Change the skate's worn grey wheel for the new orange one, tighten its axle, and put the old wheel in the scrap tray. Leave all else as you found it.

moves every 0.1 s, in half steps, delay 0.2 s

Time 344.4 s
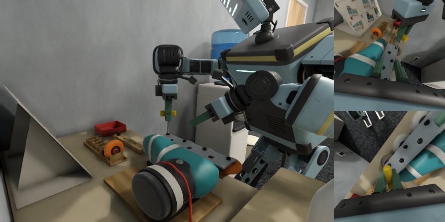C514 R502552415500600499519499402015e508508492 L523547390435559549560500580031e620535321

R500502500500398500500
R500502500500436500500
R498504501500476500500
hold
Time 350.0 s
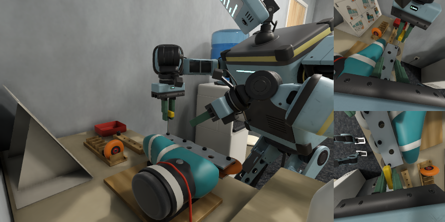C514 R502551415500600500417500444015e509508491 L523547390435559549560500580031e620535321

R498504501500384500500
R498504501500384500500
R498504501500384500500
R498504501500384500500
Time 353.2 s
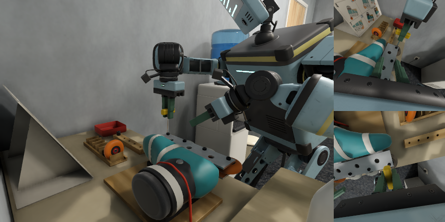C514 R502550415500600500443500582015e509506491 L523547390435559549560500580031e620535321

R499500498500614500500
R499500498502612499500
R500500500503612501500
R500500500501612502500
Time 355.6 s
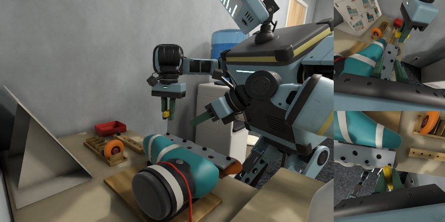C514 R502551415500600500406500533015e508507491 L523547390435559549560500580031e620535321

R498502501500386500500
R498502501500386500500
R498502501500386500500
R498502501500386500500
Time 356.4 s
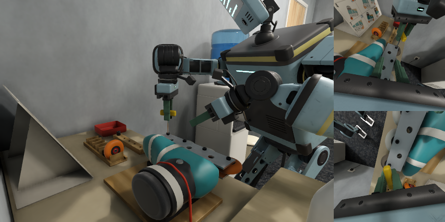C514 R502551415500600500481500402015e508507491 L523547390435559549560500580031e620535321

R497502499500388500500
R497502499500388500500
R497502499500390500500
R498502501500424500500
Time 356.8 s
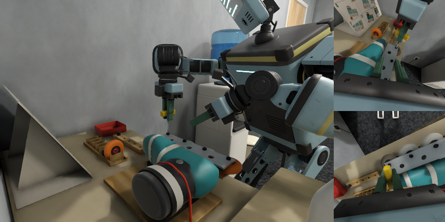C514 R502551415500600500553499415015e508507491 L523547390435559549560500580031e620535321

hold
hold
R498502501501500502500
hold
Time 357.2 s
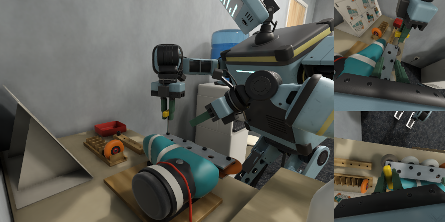C514 R502551415501600500590499456015e508507491 L523547390435559549560500580031e620535321

R498502501501502502500
R498496501500524500500
R498488501500554500500
R498486501501582502500
R500492500501602502500
R502498499501610502500
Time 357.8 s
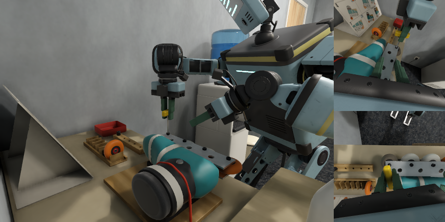C514 R502551415501600500583499445015e508507491 L523547390435559549560500580031e620535321

R500500500500612500500e500492500
R500500500500614500500
R500500500500614500500
R500502500500614500500
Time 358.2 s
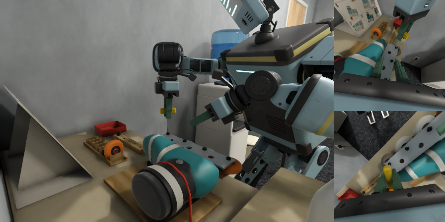C514 R501549415500600500512500401015e509505491 L523547390435559549560500580031e620535321

R500500500500612500500
R501498502501612502500
R503500501501614502500
R502500499500614500500
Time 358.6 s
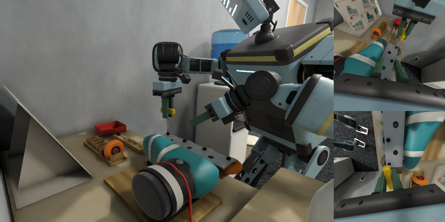C514 R501549415500600500433500426015e509505491 L523547390435559549560500580031e620535321

R500500500500614500500
R500500500500614500500
R500500500501614502500
R500500500501612502500
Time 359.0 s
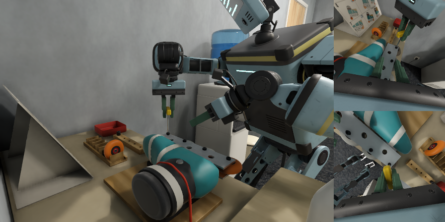C514 R502549415500600500400500492015e509505491 L523547390435559549560500580031e620535321

R499500498500612500500
R499500498500614500500
R500500500502614499500
R502500499503612501500
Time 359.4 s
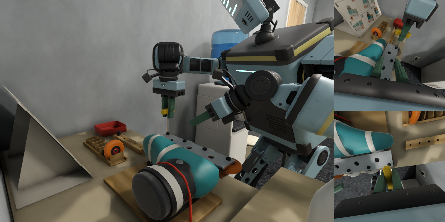C514 R502549415500600500428500570015e509505491 L523547390435559549560500580031e620535321

R502500499501612502500
R500500500501614502500
R498498501500614500500e499492503
R500500500500612500500
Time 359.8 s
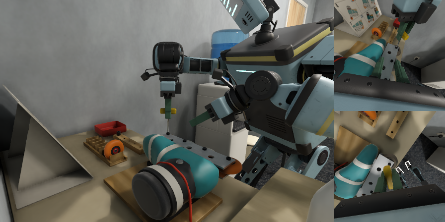C514 R502549415500600500516500599015e509505491 L523547390435559549560500580031e620535321

R500506500500594500500
R500514500500568500500
R500514500500540500500
R500506500500516500500
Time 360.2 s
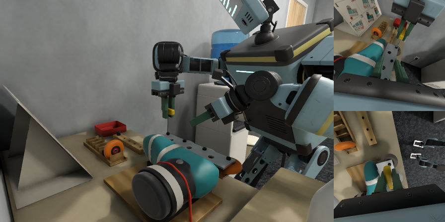C514 R502549415500600500578500563015e509504491 L523547390435559549560500580031e620535321

hold
hold
R500502500500452500500
R500502500500404500500
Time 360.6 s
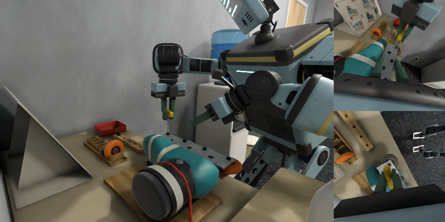C514 R502551415500600500591500541015e508505491 L523547390435559549560500580031e620535321

R500504500500388500500
R500502500500386500500
R500502500499386498500
R500502500499386498500
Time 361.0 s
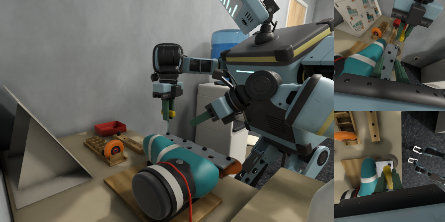C514 R502551415500600500555500583015e509505491 L523547390435559549560500580031e620535321

R500502500500386500500
R501502502500386500500
R501502502500384500500
R499502503499386498500
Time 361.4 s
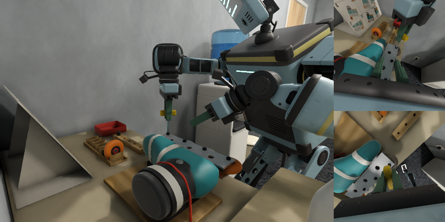C514 R502551415500600500474500596015e509506491 L523547390435559549560500580031e620535321

R499502503499386498500
R499502503500386500500
R498502501500386500500
R498502501502386499500
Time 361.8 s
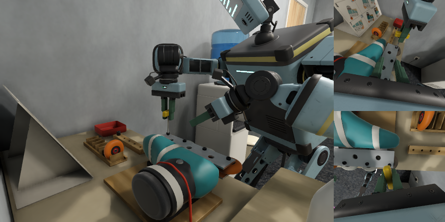C514 R502551415500600499410501543015e508506492 L523547390435559549560500580031e620535321

R498502501502386499500
R499502503500386500500
R499502503500386500500
R498502501500386500500
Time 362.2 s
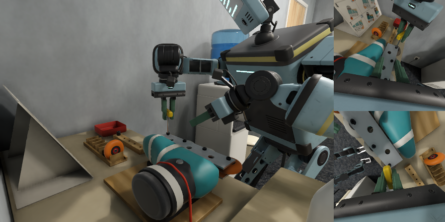C514 R502551415500600500409500460015e508506491 L523547390435559549560500580031e620535321

R498502501502386499500
R498502501502386499500
R498502501500388500500
R498502501500388500500
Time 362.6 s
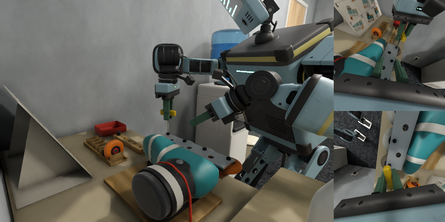C514 R502551415500600500471500404015e508507491 L523547390435559549560500580031e620535321

R498502501500386500500
R498502501500386500500
R497502499500390500500
R497502499500426500500
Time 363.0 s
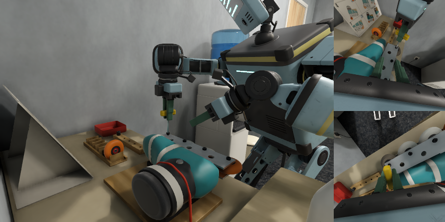C514 R502551415500600500553500415015e508507492 L523547390435559549560500580031e620535321

R498502501500470500500
hold
hold
R498494501501530502500
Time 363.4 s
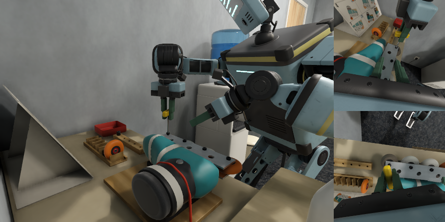C514 R502551415501600500590499456015e508507491 L523547390435559549560500580031e620535321

R498486501501562502500
R498486501503588501500
R500494500501606502500e501488502
R502498499501612502500
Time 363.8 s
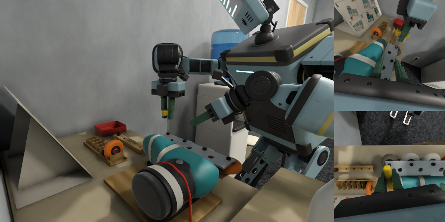C514 R501550415500600500578499437015e508506492 L523547390435559549560500580031e620535321

R500498500500614500500
R500500500500614500500
R500500500500612500500
R502500499500612500500
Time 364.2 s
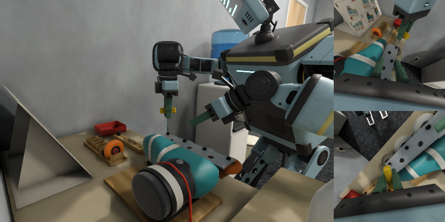C514 R501549416500600500507500400015e509505491 L523547390435559549560500580031e620535321

R500500500501614502500
R501500502501614502500
R500500500500612500500
R500500500500614500500
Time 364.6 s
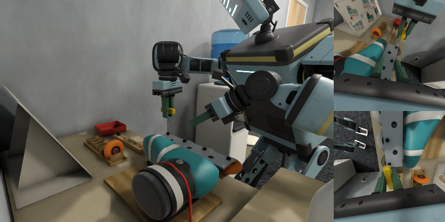C514 R502549415500600500438500422015e509505491 L523547390435559549560500580031e620535321

R502500499501614502500
R502500499501612502500
R502500499500612500500
R500500500500614500500
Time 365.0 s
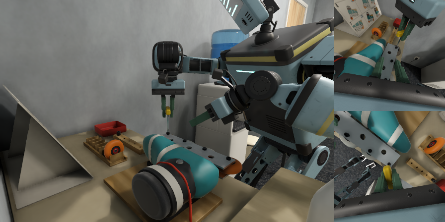C514 R502549416500600500400500507015e509504491 L523547390435559549560500580031e620535321

R500500500501614502500
R500500500501614502500
R500500500500612500500e500494500
R500500500500612500500
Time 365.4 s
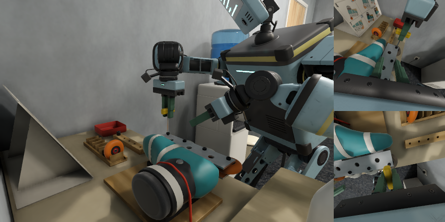C514 R502549415500600500440500580015e509504491 L523547390435559549560500580031e620535321

R500498500502614499500
R500500500502614499500
R499500498501614502500
R497500499501610502500
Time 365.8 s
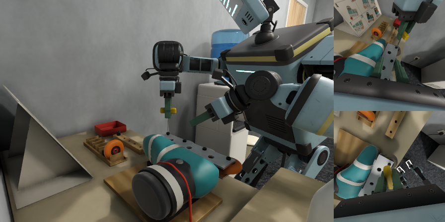C514 R502549415500600500510500600015e509503491 L523547390435559549560500580031e620535321

R500506500500590500500
R500514500500564500500
R500514500500534500500
hold
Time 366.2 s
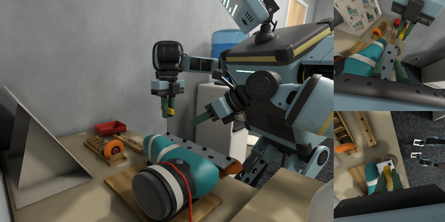C514 R502549415500600500584500555015e509503491 L523547390435559549560500580031e620535321

hold
R500502500500452500500
R500502500500406500500
R500502500500388500500
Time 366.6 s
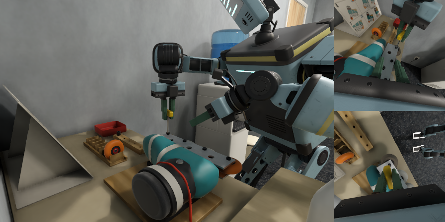C514 R502551415500600500591500541015e509504492 L523547390435559549560500580031e620535321

R500502500500386500500
R500502500500388500500
R500502500500388500500
R500502500499388498500
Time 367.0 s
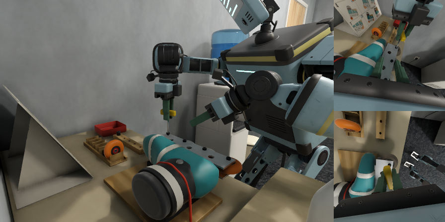C514 R502551415500600500536500593015e509505491 L523547390435559549560500580031e620535321

R501502502499386498500
R501502502500386500500
R501502502500388500500
R499502503499388498500
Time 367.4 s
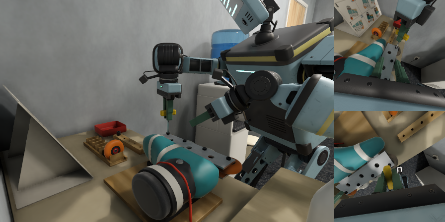C514 R502551415500600500464500593015e509505491 L523547390435559549560500580031e620535321

R499502503499388498500
R498502501500386500500
R498502501502386499500
R498502501502388499500
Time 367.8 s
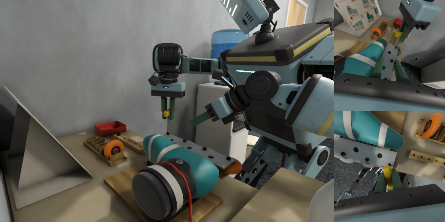C514 R502551415500600499403500524015e508506492 L523547390435559549560500580031e620535321

R499502503500388500500
R499502503500388500500
R498502501500388500500
R498502501500388500500
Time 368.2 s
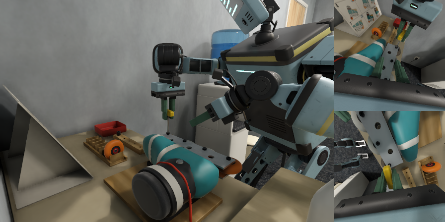C514 R502551415500600500412500452015e508506492 L523547390435559549560500580031e620535321

R498502501500386500500
R498502501500388500500
R498500501502388499500
R498502501500388500500
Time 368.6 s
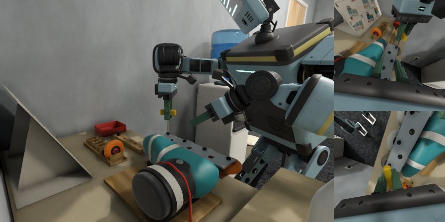C514 R502551415500600499489499401015e508506492 L523547390435559549560500580031e620535321

R498502501500396500500
R500502500500434500500
R500502500500476500500
hold
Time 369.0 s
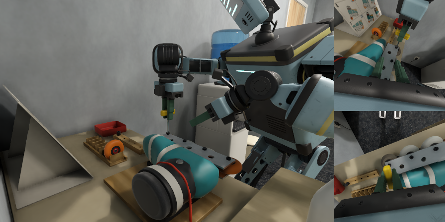C514 R502551415500600500565499424015e508506492 L523547390435559549560500580031e620535321

hold
R498488501
R498476501
R498474501501502502500
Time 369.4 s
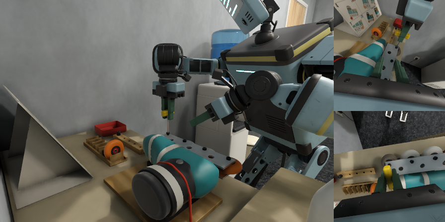C514 R502551415500600500573499432015e508506492 L523547390435559549560500580031e620535321

R497478502501508502500
R485482511500526500500
R473486520500548500500
R458494531500574500500e494490529
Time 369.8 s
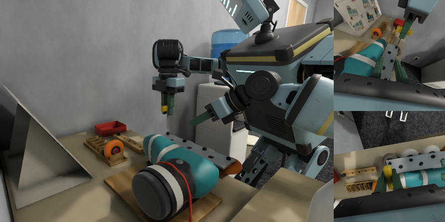C514 R501547416500600500572500431015e509504491 L523547390435559549560500580031e620535321

R447504540500596500500
R441510546500606500500
R441514546500606500500
R441514546501606502500 L496502509498496497500
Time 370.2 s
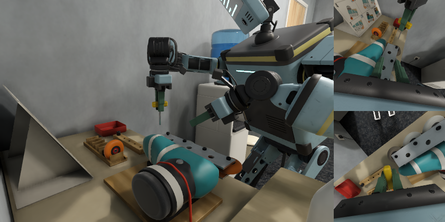C514 R493545422500600500526500404015e507502497 L523547390435559549560500580031e620535321

R442514547501608502500 L489506520497492495500
R439512547501608502500 L478508538496486493500
R439512547500608500500 L472512551495478491500
R441514546500608500500 L469514557494474490500
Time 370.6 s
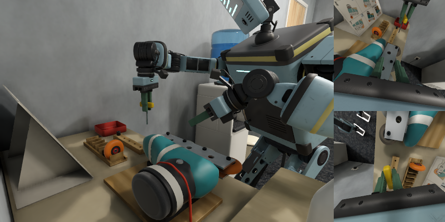C514 R480548432500600500448500415015e506504504 L522548392435560546558499582031e616536322

R441514546501608502500 L468514560493474488500
R441514546501606502500 L468514560494474490500
R441516546501600502500 L471512554494476490500
R443524545501590502500 L477510541495482491500
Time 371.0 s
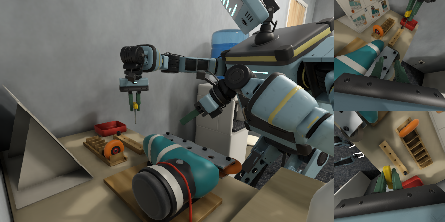C514 R466551442500600500402500480015e505505508 L515551404433567532543499590031e597542331

R446532543501580502500 L485506527497490495500
R450540538501568502500 L495504512499496498500
R455538533501556502500 L499500503500498500500
R466530524501540502500
